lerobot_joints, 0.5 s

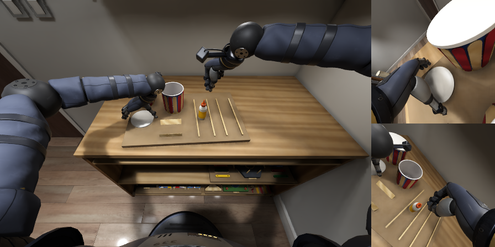R joints 114 35 -106 102 80 -59 53, 577 -83 206, 0 0 -100, 94 33 0, 0, tips 15 42 124, 24 50 125, 7 51 125, -10 41 60, -21 40 55. L joints 90 28 -104 86 68 -106 141, 574 223 42, 0 0 -100, -10 -100 0, 96, tips 15 23 118, 21 -116 118, 4 -117 119, -12 -117 115, -28 -114 95. Torso joints 634. Base. Head 1 50. Camera 127 2 521, 64 1 -77, 2 -100 0
{"right_j1.pos": 114.1, "right_j2.pos": 35.3, "right_j3.pos": -106.0, "right_j4.pos": 102.2, "right_j5.pos": 80.1, "right_j6.pos": -59.5, "right_j7.pos": 53.1, "right_grip.pos": 0, "right_thumb_x.pos": 14.9, "right_thumb_y.pos": 41.7, "right_thumb_z.pos": 124.4, "right_index_x.pos": 23.5, "right_index_y.pos": 50.4, "right_index_z.pos": 125.3, "right_middle_x.pos": 6.6, "right_middle_y.pos": 50.6, "right_middle_z.pos": 125.3, "right_ring_x.pos": -9.6, "right_ring_y.pos": 41.0, "right_ring_z.pos": 60.3, "right_little_x.pos": -21.1, "right_little_y.pos": 40.4, "right_little_z.pos": 54.6, "left_j1.pos": 90.1, "left_j2.pos": 28.3, "left_j3.pos": -103.8, "left_j4.pos": 85.9, "left_j5.pos": 68.4, "left_j6.pos": -105.6, "left_j7.pos": 141.5, "left_grip.pos": 100, "left_thumb_x.pos": 15.0, "left_thumb_y.pos": 23.0, "left_thumb_z.pos": 117.7, "left_index_x.pos": 21.0, "left_index_y.pos": -116.4, "left_index_z.pos": 117.6, "left_middle_x.pos": 4.0, "left_middle_y.pos": -117.0, "left_middle_z.pos": 119.2, "left_ring_x.pos": -12.5, "left_ring_y.pos": -117.2, "left_ring_z.pos": 115.5, "left_little_x.pos": -28.2, "left_little_y.pos": -113.7, "left_little_z.pos": 95.4, "t1.pos": 634.1, "forward.pos": 0.0, "left.pos": 0.0, "turn_left.pos": 0.0, "pan.pos": 1.2, "tilt.pos": 50.0}

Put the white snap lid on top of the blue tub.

{"right_j1.pos": 114.1, "right_j2.pos": 35.3, "right_j3.pos": -105.9, "right_j4.pos": 102.3, "right_j5.pos": 80.0, "right_j6.pos": -59.5, "right_j7.pos": 53.2, "right_grip.pos": 0, "right_thumb_x.pos": 15.1, "right_thumb_y.pos": 45.7, "right_thumb_z.pos": 123.3, "right_index_x.pos": 23.6, "right_index_y.pos": 48.6, "right_index_z.pos": 124.6, "right_middle_x.pos": 6.4, "right_middle_y.pos": 48.8, "right_middle_z.pos": 124.3, "right_ring_x.pos": -9.7, "right_ring_y.pos": 41.2, "right_ring_z.pos": 60.2, "right_little_x.pos": -20.8, "right_little_y.pos": 40.4, "right_little_z.pos": 54.4, "left_j1.pos": 88.7, "left_j2.pos": 28.6, "left_j3.pos": -104.9, "left_j4.pos": 85.0, "left_j5.pos": 66.5, "left_j6.pos": -104.8, "left_j7.pos": 141.1, "left_grip.pos": 100, "left_thumb_x.pos": 15.0, "left_thumb_y.pos": 23.0, "left_thumb_z.pos": 117.7, "left_index_x.pos": 21.0, "left_index_y.pos": -116.4, "left_index_z.pos": 117.4, "left_middle_x.pos": 4.0, "left_middle_y.pos": -116.9, "left_middle_z.pos": 119.4, "left_ring_x.pos": -12.7, "left_ring_y.pos": -117.6, "left_ring_z.pos": 114.8, "left_little_x.pos": -28.0, "left_little_y.pos": -113.9, "left_little_z.pos": 94.9, "t1.pos": 634.1, "forward.pos": 0.0, "left.pos": 0.0, "turn_left.pos": 0.0, "pan.pos": 1.1, "tilt.pos": 50.0}
